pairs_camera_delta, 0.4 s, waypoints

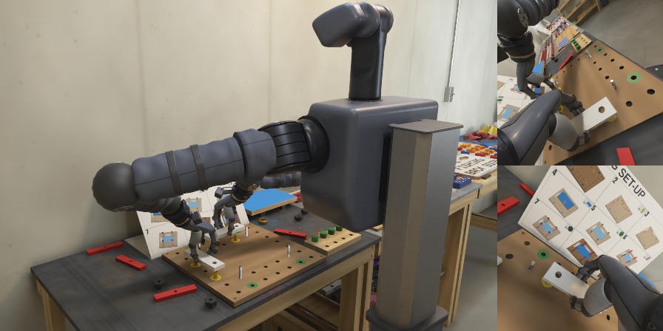R -79 212 1399, 0 97 26, -66 -19 72, 33, tips 15 23 124, 23 71 125, 6 71 125, -10 43 56, -22 42 51. L -131 263 1227, 0 96 27, -71 19 -68, 33, tips 15 -23 124, 24 -71 125, 6 -71 125, -10 -43 56, -22 -42 51. Base. Camera 628, 0 -96 -26

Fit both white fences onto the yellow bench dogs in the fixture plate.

R: position x=-3 y=+11 z=+1 rotation rx=+0.1 ry=+0.0 rz=+0.3 grip=-14 thumb thumb_x=+1 thumb_y=+16 thumb_z=-3 index index_x=-1 index_y=-9 index_z=-1 middle middle_x=-1 middle_y=-8 middle_z=-2 ring ring_x=+0 ring_y=+0 ring_z=+0 little little_x=+0 little_y=+0 little_z=+0 | L: position x=+4 y=+5 z=+3 rotation rx=-0.1 ry=+2.8 rz=+0.6 grip=-15 thumb thumb_x=+1 thumb_y=-16 thumb_z=-4 index index_x=-1 index_y=+8 index_z=-1 middle middle_x=+0 middle_y=+7 middle_z=-2 ring ring_x=+0 ring_y=+0 ring_z=+0 little little_x=+1 little_y=+0 little_z=+0 | base forward=+0 left=+0 turn_left=+0.0
